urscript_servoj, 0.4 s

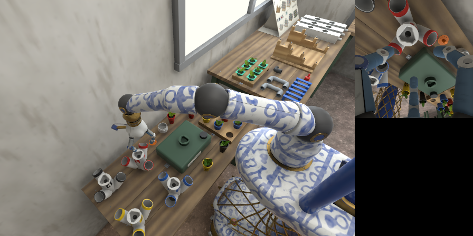R joints -44 66 -30 61 31 61 92, 585 299 203, 0 -1 -100, 22 -98 1, 77, tips 0 -47 146, 40 23 146, -40 23 147. Torso joints 576. Base. Camera 104 555 980, 44 -47 -77, -75 -66 -3
servoj([-0.7735, 1.1483, -0.5301, 1.0611, 0.5483, 1.0683, 1.5994])
rq_move(116)
set_thumb([0.000, -0.047, 0.146])
set_index([0.040, 0.023, 0.146])
set_middle([-0.040, 0.023, 0.147])
set_torso([0.576])
set_base([0.000, 0.000, 0.0000])

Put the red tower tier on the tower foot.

servoj([-0.7279, 1.2614, -0.4608, 0.8775, 0.4939, 1.0896, 1.3720])
rq_move(115)
set_index([0.041, 0.024, 0.146])
set_middle([-0.041, 0.024, 0.147])
set_base([0.000, 0.000, -0.0001])
